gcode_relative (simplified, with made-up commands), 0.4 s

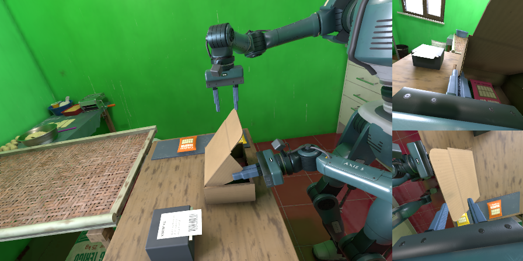R 501 -35 275, 3 4 -100, 100 -7 3, 46. L 506 103 107, 98 -4 -17, -4 -100 -1, 2. Base. Camera 543 585 531, 10 -88 -46, -98 -2 -18

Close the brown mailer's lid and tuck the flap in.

T1 G91 G1 X5.9 Y20.4 Z-2.2 A-1.9 B1.9 C2.3 S46.3
T2 G91 G1 X0.0 Y0.0 Z0.0 A0.0 B0.0 C0.0 S3.5
